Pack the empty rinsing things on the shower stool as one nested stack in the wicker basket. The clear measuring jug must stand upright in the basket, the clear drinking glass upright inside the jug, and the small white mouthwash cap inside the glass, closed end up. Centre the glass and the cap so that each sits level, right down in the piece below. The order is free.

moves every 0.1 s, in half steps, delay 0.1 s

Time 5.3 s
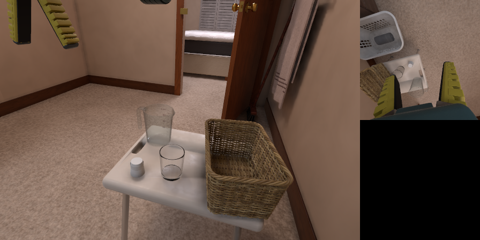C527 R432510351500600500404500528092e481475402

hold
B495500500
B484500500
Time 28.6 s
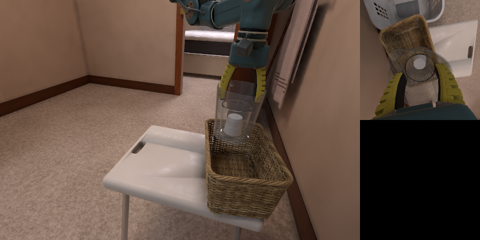C527 R542539362499600501403499523067e518486432

R528496472498512499500
R514498487
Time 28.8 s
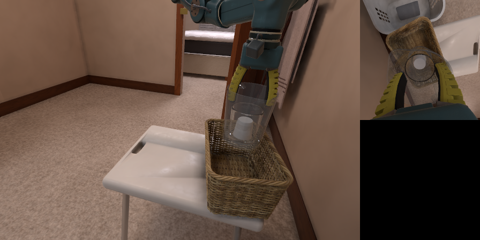C527 R545539359500600501404500527067e520485430

hold
hold
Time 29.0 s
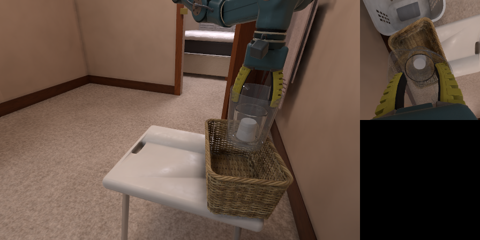C527 R546539358500600500404500528067e521485428

hold
hold
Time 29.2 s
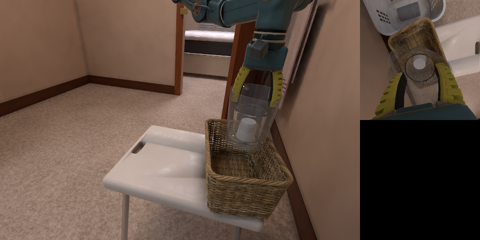C527 R546539358500600500404500528067e521485428

R500510500
R500528500
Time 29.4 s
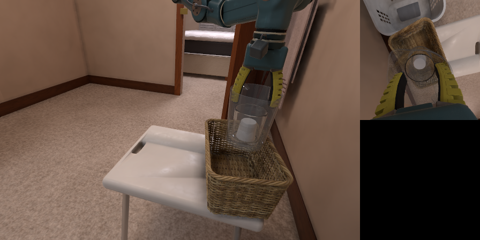C527 R546539358500600500404500528067e521485428

R500554500
R501572498
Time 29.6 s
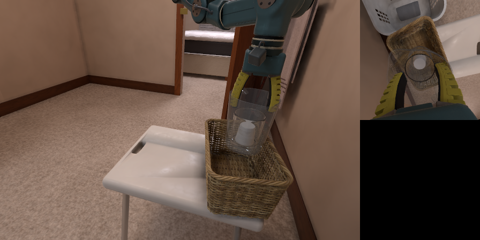C527 R546543358500600500404500528067e521486429

R500590500
R500598500
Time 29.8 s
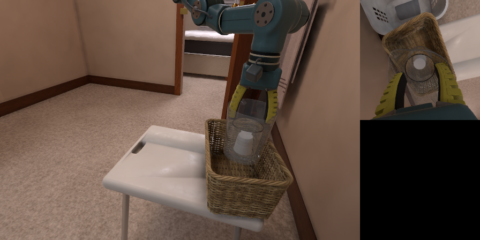C527 R546555358500600500404500528067e521488428

R500598500
R500592500
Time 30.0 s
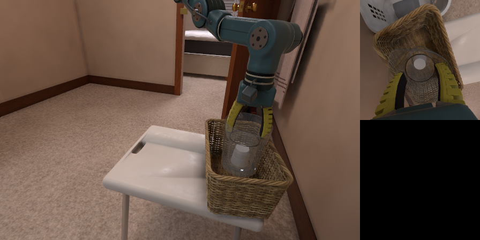C527 R546566358500600500404500528067e522490426

R500572500
R500550500
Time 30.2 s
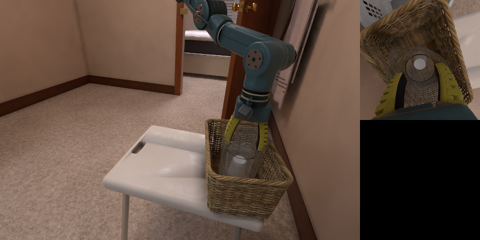C527 R546574358500600500404500528067e523490425

R501530498
R501518498
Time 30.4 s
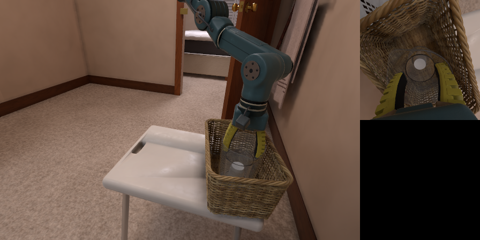C527 R546578358500600500404500528067e524491423

R499508497
hold
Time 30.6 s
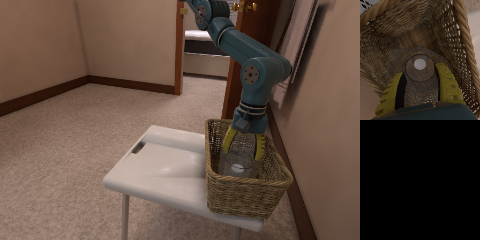C527 R546579358500600500404500528067e524490423

R499502502
hold
R499502502500500500490
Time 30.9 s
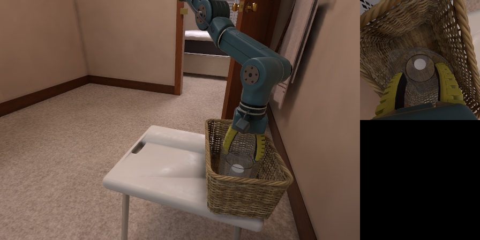C527 R546579358500600500404500528067e524491423

R499502502500500500490
R499502502500500500490
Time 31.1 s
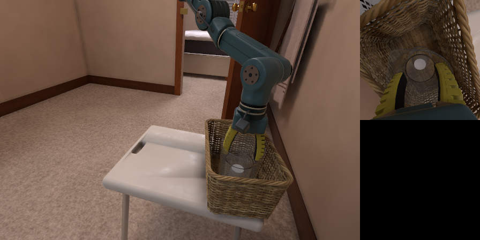C527 R546579358500600500404500528061e524491423

R499502502500500500490
R500500500
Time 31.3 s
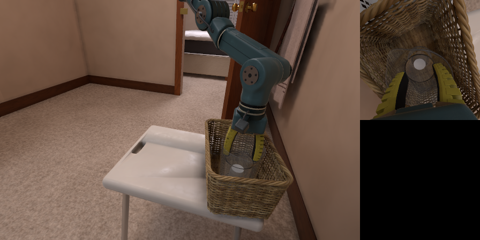C527 R546579358500600500404500528053e524491423

hold
R500498500
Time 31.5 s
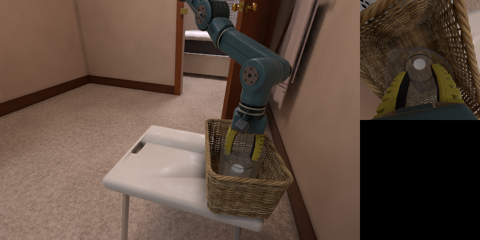C527 R546579358500600500404500528052e524491423

R500488500
R500472500
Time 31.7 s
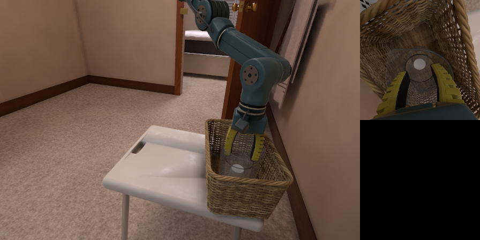C527 R546578358500600500404500528052e524491423

R500450500
R500432500
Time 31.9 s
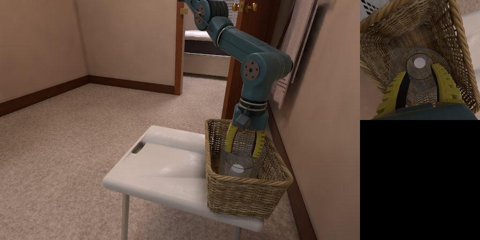C527 R546573358500600500404500528052e523491425

R500414500
R500406500500500500539
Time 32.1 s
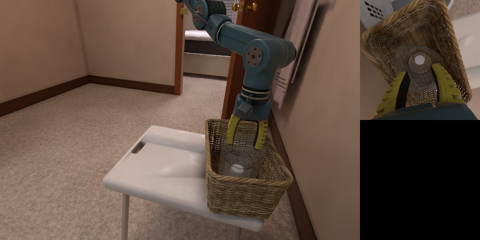C527 R546567358500600500404500528052e522490426

R500410500
R500420500
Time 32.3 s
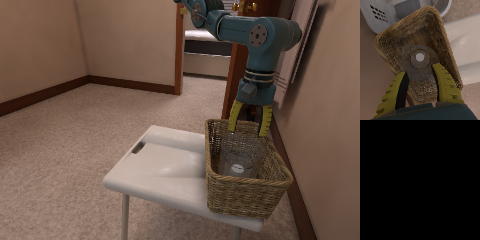C527 R546555358500600499404501528067e521489429

R500440500
R500462500
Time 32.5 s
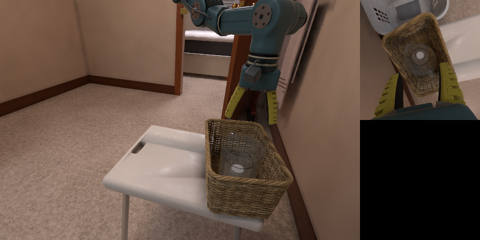C527 R546547358500600499404501528091e520487429

R500484500
R501494498
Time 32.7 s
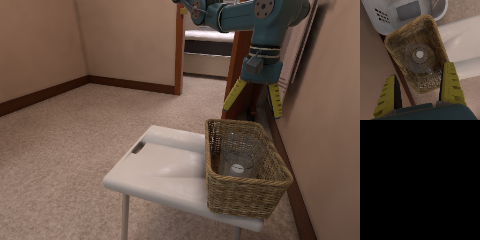C527 R546545358500600499404500528092e521487429

hold
hold
